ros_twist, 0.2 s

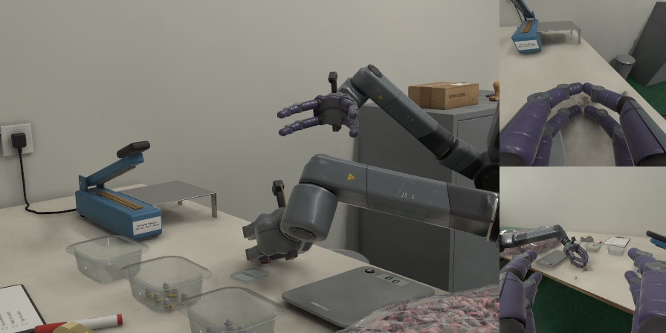R 579 -62 238, 28 95 -12, 96 -29 -2, 151, tips 22 -87 176, 22 87 176, -22 87 176, -22 -87 176. L 668 244 37, 38 -80 -47, -90 -43 0, 0, tips 22 7 176, 22 -9 175, -22 -12 176, -22 12 176. Camera 495 1529 469, 15 -97 -20, -99 -15 -3

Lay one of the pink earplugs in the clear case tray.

right_twist: {linear: {x: 0.000, y: 0.000, z: 0.000}, angular: {x: 0.00, y: 0.00, z: 0.00}}
right_gripper: {position: 0.151}
right_thumb: {thumb_x: 0.000, thumb_y: 0.000, thumb_z: 0.000}
right_index: {index_x: 0.000, index_y: 0.000, index_z: 0.000}
right_middle: {middle_x: 0.000, middle_y: 0.000, middle_z: 0.000}
right_ring: {ring_x: 0.000, ring_y: 0.000, ring_z: 0.000}
left_twist: {linear: {x: 0.002, y: 0.002, z: 0.024}, angular: {x: 0.02, y: 0.04, z: 0.04}}
left_gripper: {position: 0.000}
left_thumb: {thumb_x: 0.000, thumb_y: 0.000, thumb_z: 0.000}
left_index: {index_x: 0.000, index_y: 0.000, index_z: 0.000}
left_middle: {middle_x: 0.000, middle_y: 0.000, middle_z: 0.000}
left_ring: {ring_x: 0.000, ring_y: 0.000, ring_z: 0.000}
